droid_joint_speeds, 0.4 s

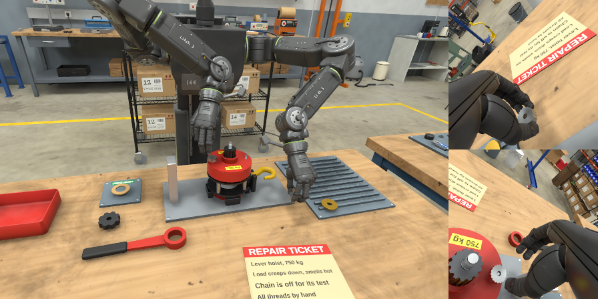R joints 124 15 -127 120 75 -74 131, 465 -62 174, 0 0 -100, 89 -47 0, 35, tips 13 16 105, 20 63 105, 5 63 106, -9 34 56, -18 33 50. L joints 99 35 -125 100 49 -51 90, 579 152 64, -1 0 -100, -100 -4 1, 17, tips 13 -23 104, 21 -52 106, 5 -54 105, -9 -35 47, -18 -35 43. Torso joints 705. Base. Camera 1068 -187 508, -84 24 -49, 25 97 4

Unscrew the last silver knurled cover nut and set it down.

[-0.10, -0.14, -0.10, -0.05, -0.08, 0.06, 0.16, 0.57, 0.000, 0.000, 0.000, 0.000, 0.000, 0.000, 0.000, 0.000, 0.000, 0.000, 0.000, 0.000, 0.000, 0.000, 0.000, -0.21, -0.04, 0.01, -0.17, -0.17, 0.13, 0.03, 0.97, 0.000, 0.000, 0.000, 0.000, 0.000, 0.000, 0.000, 0.000, 0.000, 0.000, 0.000, 0.000, 0.000, 0.000, 0.000, 0.000, 0.000, 0.000, 0.000]
